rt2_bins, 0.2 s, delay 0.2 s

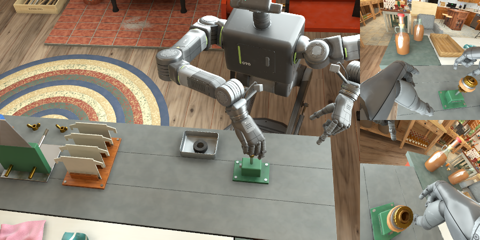R 534 149 193, 0 0 -100, 50 86 0, 24, tips 12 23 124, 15 80 125, 6 44 74, -10 41 66, -22 39 59. L 403 317 231, 31 -60 -74, -89 -46 0, 62, tips 14 6 125, 15 -99 126, 6 -43 74, -10 -41 66, -22 -39 59. Camera 1372 433 1329, -56 -37 -74, -45 89 -10

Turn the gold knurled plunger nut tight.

0 118 130 128 128 128 128 166 131 129 128 128 128 128 128 128 128 128 128 128 128 128 128 127 129 128 128 128 128 90 128 128 128 128 128 128 128 128 128 128 128 128 128 128 128
